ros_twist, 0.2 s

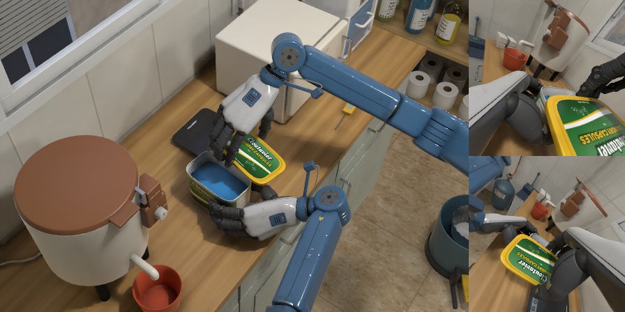R 803 -271 1050, 11 -2 -99, 19 98 0, 105, tips 22 8 177, 30 135 180, 6 134 178, -18 132 173, -39 133 153. L 781 -178 949, 89 -19 -41, -22 -98 -1, 92, tips 22 -9 177, 30 -124 178, 6 -121 178, -17 -117 172, -39 -119 156. Camera 250 523 2173, 38 -51 -77, -80 -59 0

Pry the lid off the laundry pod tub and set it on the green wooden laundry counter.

right_twist: {linear: {x: -0.081, y: -0.144, z: -0.083}, angular: {x: 0.02, y: 0.12, z: -0.22}}
right_gripper: {position: 0.091}
right_thumb: {thumb_x: 0.000, thumb_y: 0.000, thumb_z: 0.000}
right_index: {index_x: 0.000, index_y: 0.000, index_z: 0.000}
right_middle: {middle_x: 0.000, middle_y: 0.000, middle_z: 0.000}
right_ring: {ring_x: 0.000, ring_y: 0.000, ring_z: 0.000}
right_little: {little_x: 0.000, little_y: 0.000, little_z: 0.000}
left_twist: {linear: {x: 0.000, y: -0.001, z: 0.000}, angular: {x: 0.00, y: 0.00, z: 0.00}}
left_gripper: {position: 0.077}
left_thumb: {thumb_x: 0.000, thumb_y: 0.000, thumb_z: 0.000}
left_index: {index_x: 0.000, index_y: 0.000, index_z: 0.000}
left_middle: {middle_x: 0.000, middle_y: 0.000, middle_z: 0.000}
left_ring: {ring_x: 0.000, ring_y: 0.000, ring_z: 0.000}
left_little: {little_x: 0.000, little_y: 0.000, little_z: 0.000}
